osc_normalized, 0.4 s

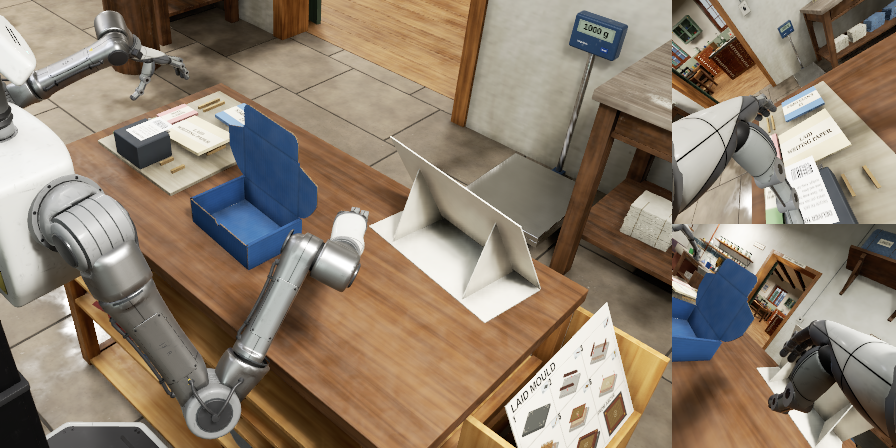R 569 -362 191, 47 28 -84, 71 44 55, 64, tips 12 11 134, 25 91 136, 6 91 136, -12 91 131. L 663 427 201, 1 -8 -100, -100 -7 0, 104, tips 6 35 118, 25 -137 116, 6 -138 117, -11 -138 114. Base. Camera -336 -1125 1189, 59 52 -63, 69 -73 5

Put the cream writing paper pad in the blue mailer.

[0.000, -0.002, -0.001, 0.000, 0.000, 0.000, -0.24, 0.000, 0.000, 0.000, 0.000, 0.000, 0.000, 0.000, 0.000, 0.000, 0.000, 0.000, 0.000, 0.431, -0.295, -0.375, -0.094, 0.009, -0.099, -1.00, 0.005, 0.010, -0.006, 0.000, 0.000, 0.000, 0.000, 0.000, 0.000, 0.000, 0.000, 0.000, 0.000, 0.000, 0.000]
